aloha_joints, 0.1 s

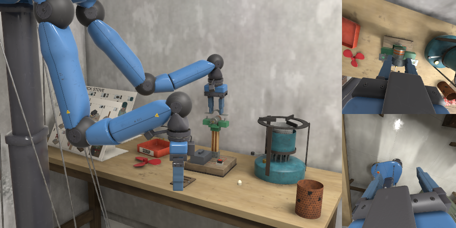R joints 12 5 110 0 -115 -12, 445 -293 210, 0 0 -100, 0 -100 0, 94. L joints 16 31 81 -6 -107 47, 603 384 261, 6 12 -99, 90 -43 1, 38. Torso joints 845. Base. Camera 464 -1361 666, -4 97 -24, 100 4 0
[0.273, 0.542, 1.414, -0.100, -1.860, 0.817, 0.40, 0.210, 0.088, 1.925, 0.000, -2.010, -0.210, 1.00, 0.845, 0.000, 0.000, 0.000]

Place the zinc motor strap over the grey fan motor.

[0.273, 0.543, 1.412, -0.100, -1.859, 0.817, 0.32, 0.209, 0.089, 1.923, 0.000, -2.010, -0.209, 1.00, 0.845, 0.000, 0.000, 0.000]
